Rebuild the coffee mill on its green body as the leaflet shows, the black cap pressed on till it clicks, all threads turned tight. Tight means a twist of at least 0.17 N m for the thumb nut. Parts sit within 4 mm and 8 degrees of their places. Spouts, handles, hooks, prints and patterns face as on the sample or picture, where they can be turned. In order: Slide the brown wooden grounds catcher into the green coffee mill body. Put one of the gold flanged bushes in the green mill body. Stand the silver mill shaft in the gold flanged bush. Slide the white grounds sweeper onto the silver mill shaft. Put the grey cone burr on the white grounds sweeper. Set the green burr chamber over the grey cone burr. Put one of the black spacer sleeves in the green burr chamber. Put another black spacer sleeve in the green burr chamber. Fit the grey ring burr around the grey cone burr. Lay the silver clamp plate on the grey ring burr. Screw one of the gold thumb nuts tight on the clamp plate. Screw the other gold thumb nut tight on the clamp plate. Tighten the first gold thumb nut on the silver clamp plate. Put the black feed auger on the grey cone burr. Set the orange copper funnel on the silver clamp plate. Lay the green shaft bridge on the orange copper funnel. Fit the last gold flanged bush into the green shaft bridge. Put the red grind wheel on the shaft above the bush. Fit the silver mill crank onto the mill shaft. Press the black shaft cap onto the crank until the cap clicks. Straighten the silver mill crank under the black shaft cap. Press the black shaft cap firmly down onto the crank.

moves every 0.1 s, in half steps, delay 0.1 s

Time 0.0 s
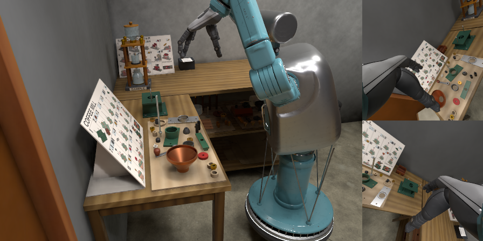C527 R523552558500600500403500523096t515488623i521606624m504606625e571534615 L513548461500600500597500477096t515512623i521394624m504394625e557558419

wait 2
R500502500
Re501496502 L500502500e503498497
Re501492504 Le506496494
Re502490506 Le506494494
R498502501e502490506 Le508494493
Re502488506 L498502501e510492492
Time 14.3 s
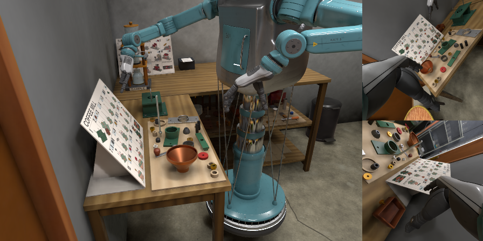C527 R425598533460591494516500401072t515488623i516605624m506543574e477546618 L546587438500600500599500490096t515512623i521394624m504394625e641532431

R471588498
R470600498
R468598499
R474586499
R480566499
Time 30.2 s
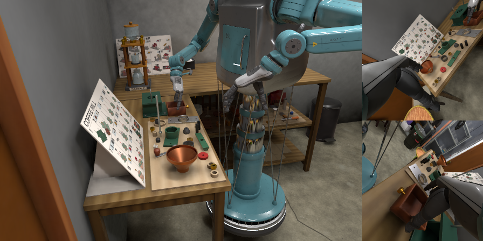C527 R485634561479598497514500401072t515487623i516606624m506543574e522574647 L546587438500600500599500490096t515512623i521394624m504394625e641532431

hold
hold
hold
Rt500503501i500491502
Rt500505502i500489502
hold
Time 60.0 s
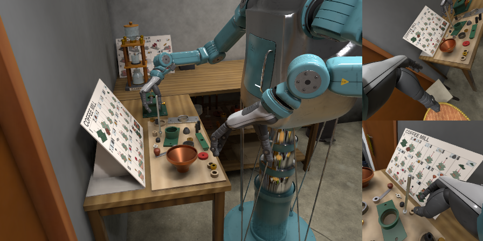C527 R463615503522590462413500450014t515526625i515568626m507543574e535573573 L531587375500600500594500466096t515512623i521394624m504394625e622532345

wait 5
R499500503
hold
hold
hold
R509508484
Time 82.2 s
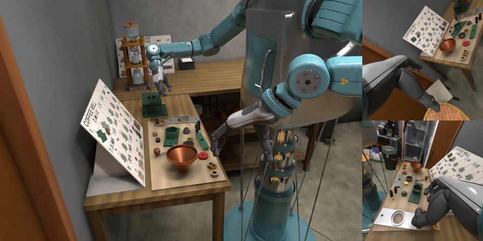C527 R479611528543590492479501402027t516518607i516576608m507543574e529565576 L531587375500600500594500466096t515512623i521394624m504394625e622532345

R544564433500462500500
R546564432500460500500
R546564432500460500500
R544562433500462500500
R537556444500468500500
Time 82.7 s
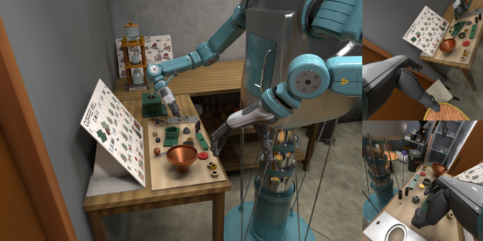C527 R491628511543590507516500401027t516518607i516576608m507543574e525573561 L531587375500600500594500466096t515512623i521394624m504394625e622532345

R529544457500476500500
R517526477500486500500
hold
hold
hold
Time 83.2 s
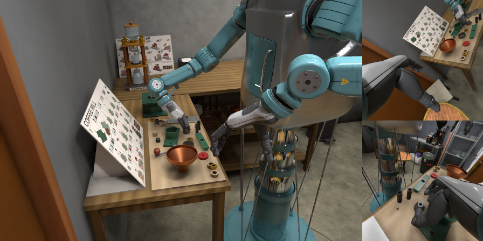C527 R498638502542590515534500406027t516518607i516576608m507543574e524576551 L531587375500600500594500466096t515512623i521394624m504394625e622532345

R500516500498500501500
R501534502
R501540502
R499534503
R500518500
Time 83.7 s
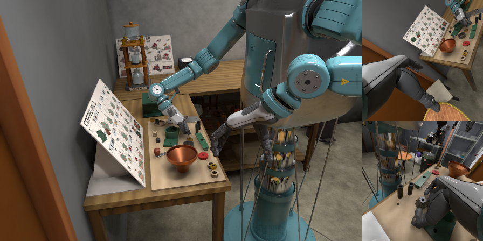C527 R498644502541590515534499406027t516518607i516576608m507543574e524577549 L531587375500600500594500466096t515512623i521394624m504394625e622532345

R500506500
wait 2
Rt500506500i500495500
hold
Ri501495500
Ri500495500
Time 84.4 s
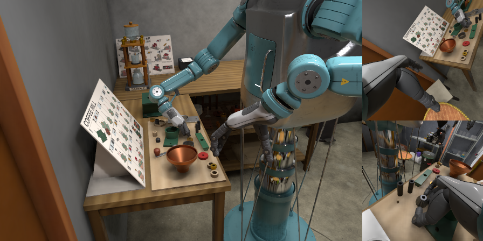C527 R498646502541590515534500406022t517521607i516573608m507543574e524577547 L531587375500600500594500466096t515512623i521394624m504394625e622532345

Ri500495500
Rt500496500i501495500
Ri501495500
Rt500500499i500499500
Rt500504499i500498499m500500499
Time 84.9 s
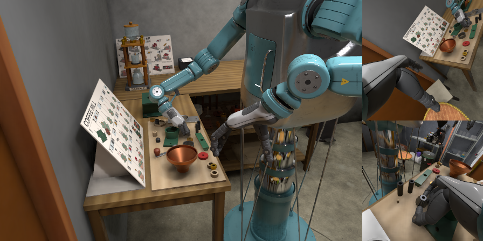C527 R498646502541590515534500406019t517521607i518566608m507543574e524577547 L531587375500600500594500466096t515512623i521394624m504394625e622532345

Rt500507499i500497498m500500497
hold
Rt501505499i501495498m500500497
Rm500500497
Rm500500497
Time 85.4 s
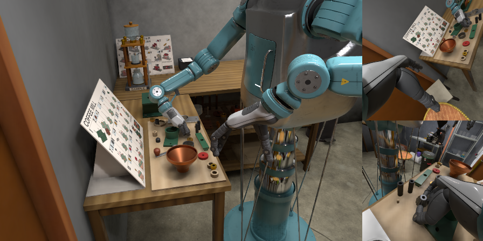C527 R498646502541590515534500406015t517525606i517566608m507543571e524577547 L531587375500600500594500466096t515512623i521394624m504394625e622532345

Ri501494498m500500497
R498496501500502500500t500504498m500500497
R491478512500508500500m500500497
R484456525500516500500i501493497m500500497
R473438542500526500500m500500497e509480565
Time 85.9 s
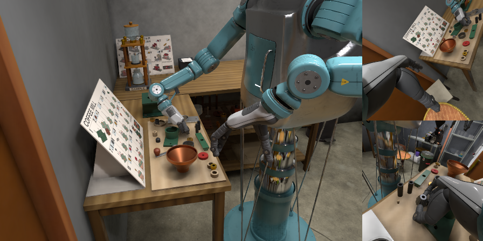C527 R496642504542590513530500405014t517525607i517566608m507544566e524577549 L531587375500600500594500466096t515512623i521394624m504394625e622532345

R465430555500534500500t500504498
R461430561500538500500t500505498i501492497m500501498
R460434559500538500500
R462436559500538500500
R462436560500538500500
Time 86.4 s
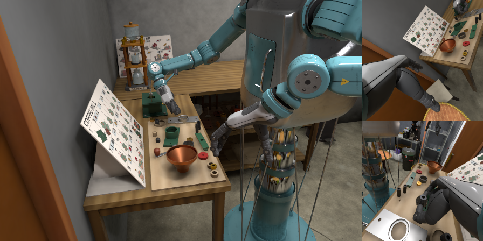C527 R487625518543590500499500400015t517526607i517566608m507544563e527571566 L531587375500600500594500466096t515512623i521394624m504394625e622532345

R462438560500538500500
R461438561500538500500
R460436559500538500500
R462436559500538500500
R464436560500538500500
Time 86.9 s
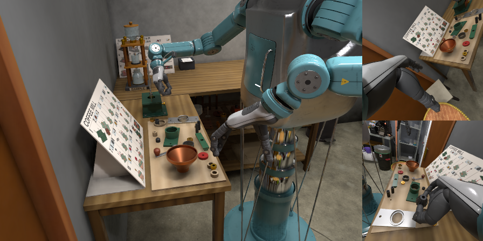C527 R476608533540590485464500407015t517526607i517566608m507545563e531564579 L531587375500600500594500466096t515512623i521394624m504394625e622532345

R464438560500538500500
R462436559500538500500
R462436559500538500500
R462436559500538500500
R464436560500538500500
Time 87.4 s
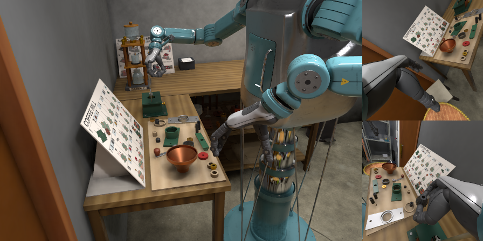C527 R466591548532590472434500425015t517526607i517566608m507545563e535555588 L531587375500600500594500466096t515512623i521394624m504394625e622532345

R462436560500538500500
R462438559502538499500
R464438558502538499500
R465440555500538500500
R469450550500532500500
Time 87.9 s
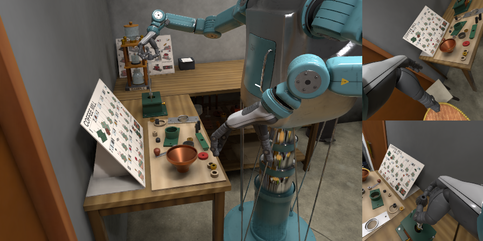C527 R456574564521590462412501452015t517526607i517566608m507545563e536547593 L531587375500600500594500466096t515512623i521394624m504394625e622532345

R476462539500524500500
R488480519500514500500
R496494508
hold
hold
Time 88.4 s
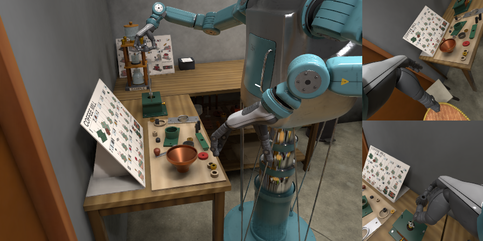C527 R452568570515590459406501466015t517526607i517566608m507545563e535543595 L531587375500600500594500466096t515512623i521394624m504394625e622532345

hold
R499518498e503498503
R499538496e504508501
R499556498499500498500
R499562496
R499554498
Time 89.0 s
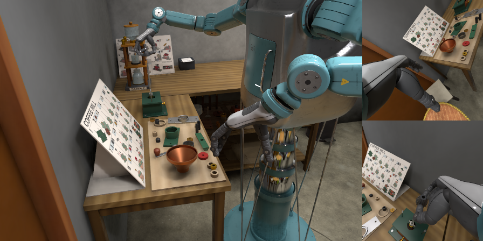C527 R451575570516590459406501466015t517526607i517566608m507545563e536545594 L531587375500600500594500466096t515512623i521394624m504394625e622532345

R499538498
R500520500
hold
hold
hold
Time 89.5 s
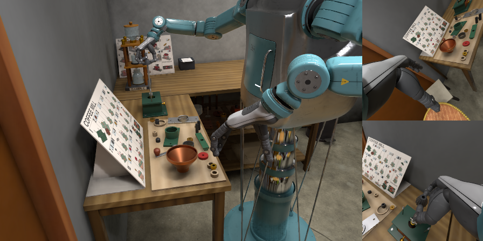C527 R451583570516590459406501466015t517526607i517566608m507545563e536548593 L531587375500600500594500466096t515512623i521394624m504394625e622532345

R500522500
R501544502
R501560502
R501564502
R500566500
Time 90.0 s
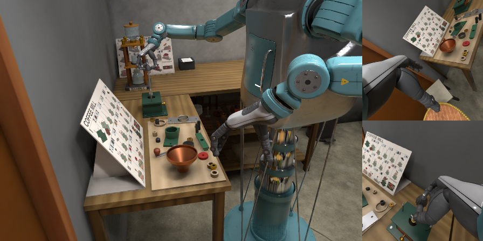C527 R451593570516590459406501466015t517526607i517566608m507545563e536551592 L531587375500600500594500466096t515512623i521394624m504394625e622532345

R500566500
R500566500
R500566500
R500564500
R500564500
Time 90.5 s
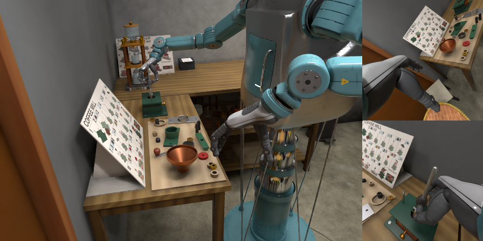C527 R451611570516590459406501466015t517526607i517566608m507545563e535558587 L531587375500600500594500466096t515512623i521394624m504394625e622532345

R501558502
R500548500
R500526500
R500508500
hold
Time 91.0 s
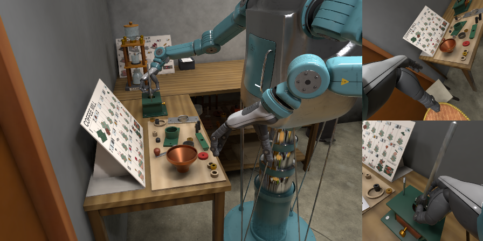C527 R451622570516590459406501466015t517526607i517566608m507545563e532562581 L531587375500600500594500466096t515512623i521394624m504394625e622532345

hold
Rt499504499i501494500
Rt501500507i499502510m500500501
Rt500486516i497520517m500499505
R502504499499500498500t499471516i497533514m500500506
Rt498469510i500531506m500500506
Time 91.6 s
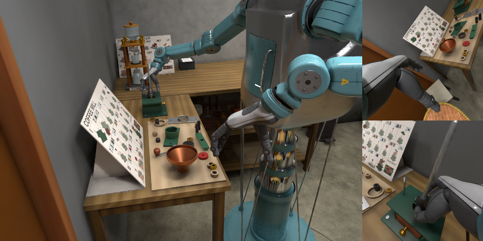C527 R452622570516590459406501466027t517519618i515578623m507544566e532562581 L531587375500600500594500466096t515512623i521394624m504394625e622532345

Rt500475502m500500506
Rt499487499i501507499m500500505
Ri500505499m500500504
hold
hold
R498472501t500506501i500495501
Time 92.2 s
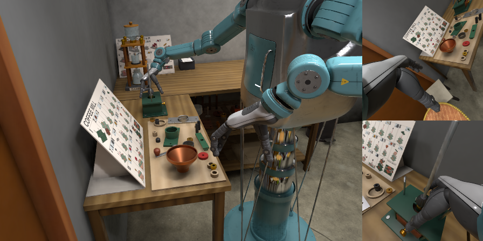C527 R452622570516590459406502466071t515488623i515604624m507544574e532563581 L531587375500600500594500466096t515512623i521394624m504394625e622532345

R498444501t500509501i500494501
R501416502i500495501
R502400499t500505500e519460540
R500392500
R499392498
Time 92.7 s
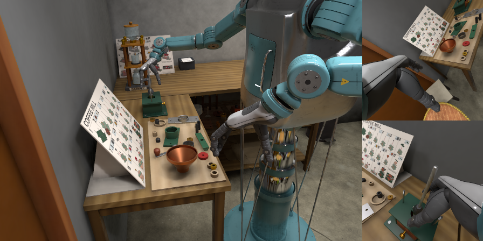C527 R452606570516590459406502466057t515497624i516594627m507544574e535557588 L531587375500600500594500466096t515512623i521394624m504394625e622532345

R501392496
R505398490
R515432460498502501500t500503501i500506499
R528472430500504500500t500508501i500501500m500500498
R533514416500504500500t499500500i500503498m500499500
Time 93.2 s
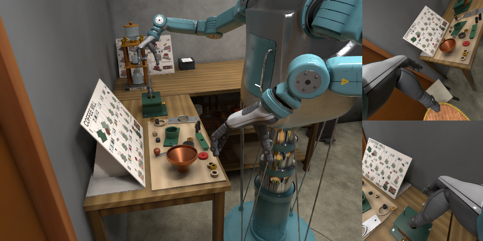C527 R453581566516590459406501467055t515499624i516594627m507544574e538547594 L531587375500600500594500466096t515512623i521394624m504394625e622532345

R534542413498504501500t500498500i500502499
R533558414498504501500i500503498e525516504
R531562416501504502500e518520498
R532562418501504502500
R532562418500504500500
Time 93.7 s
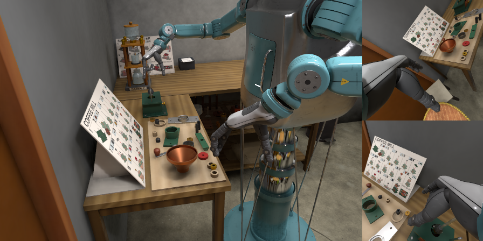C527 R461591544513590459404501471054t515499625i516593627m507543574e545550596 L531587375500600500594500466096t515512623i521394624m504394625e622532345

R532564418500504500500t500504500i499503499
R532564418500504500500t501510501i500497501m500500497
R532562418500504500500t500516501i500491501
R532560418501506502500t500514500i500491501m500500497
R532562418i500493501m500500497
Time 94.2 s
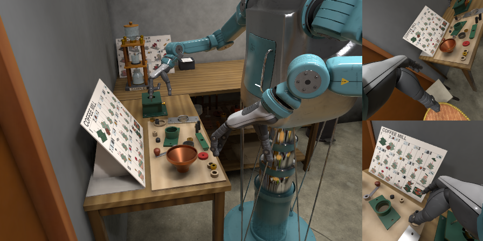C527 R470608522512590459403501474044t516507626i515590628m507543572e547563589 L531587375500600500594500466096t515512623i521394624m504394625e622532345

R531562416501504502500t500486499i500511497m500500503
R530562419500504500500i500511497
R531562421500504500500i500511497
R525554435501504502500i500507498
R520542450501504502500i500506498
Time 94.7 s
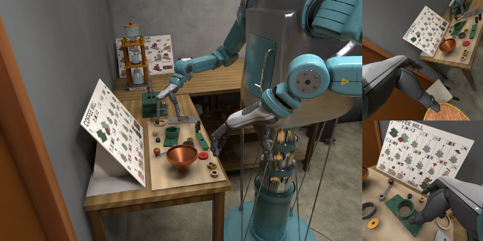C527 R478624500510591459402501478052t515500625i515591628m507543574e551579574 L531587375500600500594500466096t515512623i521394624m504394625e622532345

R511524472i500505498
Rt500502500i500507498
Rt500508501i500501500m500500498
Rt500515501i500493501m500500497
Rt500515500i500490501m500500497
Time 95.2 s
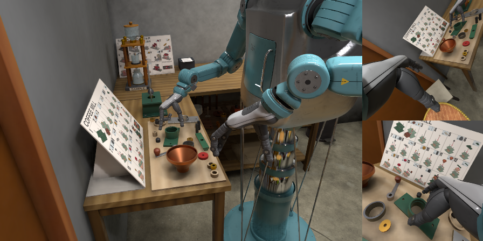C527 R481630493508591459402500480053t515501625i515594627m507543574e554584568 L531587375500600500594500466096t515512623i521394624m504394625e622532345

Rt500511500i500491501m500500497
R500502500t500492499i500512497m500500503
R498512501t500489499i500510497
R501522502
R501526502i500500499
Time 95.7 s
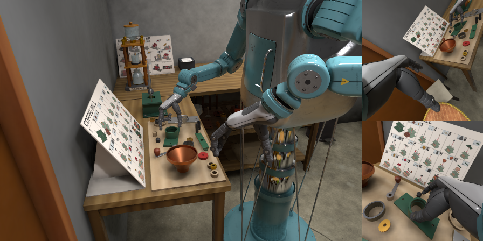C527 R481631493508591459402500480046t515507625i515593626m507543573e554584568 L531587375500600500594500466096t515512623i521394624m504394625e622532345

R500522500i500496500
R500514500t500504500m500500499
Rt499500500i500498500m499500500
Ri500499500
Rt500498500
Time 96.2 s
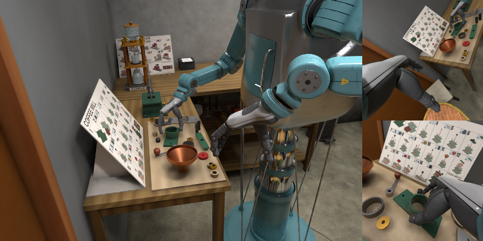C527 R481635493508591459402500480047t515505624i515591626m506543574e555585567 L531587375500600500594500466096t515512623i521394624m504394625e622532345

hold
Rt500505500i500496500
Rt500505500
Ri500496500
Rt500504500i500496500
Rt500504500i500496500
Rt500504500i500496500
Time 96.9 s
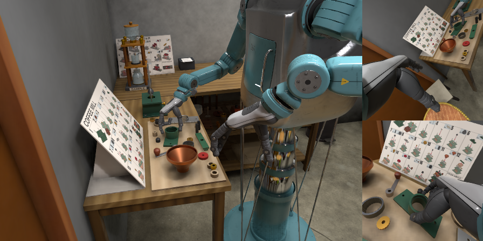C527 R481635493508591459402500480040t515509624i515585626m506543574e555585567 L531587375500600500594500466096t515512623i521394624m504394625e622532345

Rt500504500i500495500
Rt500499500i500495500
Ri500495500
Rt500502500i500498500
Rt500510499i500491499m501500498
Rt501517498i501485497m501500497
Rt501519498i501482497
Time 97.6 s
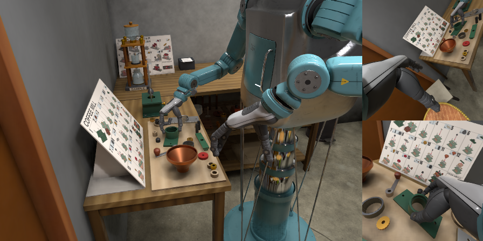C527 R481635493508591459402500480035t515511624i515579626m506543574e555585567 L531587375500600500594500466096t515512623i521394624m504394625e622532345

Rt501520497i502480496m500500497
Ri502481497m500500497
Rm500500497
Rm500500497
R498494501
R498472501m500500497
R498440501
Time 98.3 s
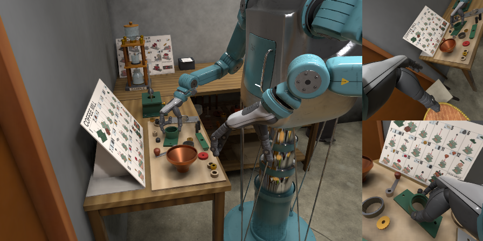C527 R481635493508591459402500480033t515513624i515578625m506543568e555585567 L531587375500600500594500466096t515512623i521394624m504394625e622532345

R499412503m500500497
R496396512
R485400535500496500500
R477412559499494498500m500501499
R470422575499494498500
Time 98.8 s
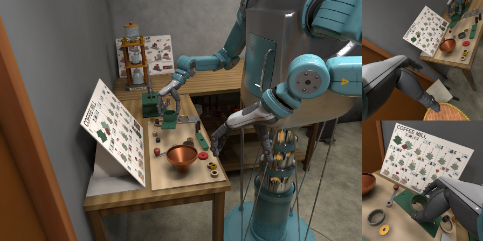C527 R479614497508591459402500479033t515513624i515578625m506543564e550580573 L531587375500600500594500466096t515512623i521394624m504394625e622532345

R468430582500492500500
R467434584500492500500
R465434585500492500500
R465432585500494500500
R465432585498494501500
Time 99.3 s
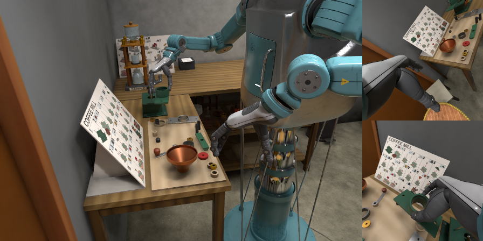C527 R471595518512591460404500473033t515513624i515578625m506544563e546562589 L531587375500600500594500466096t515512623i521394624m504394625e622532345

R467434584500494500500
R467434584500492500500
R467434584500492500500
R467434584500494500500
R467434584500494500500
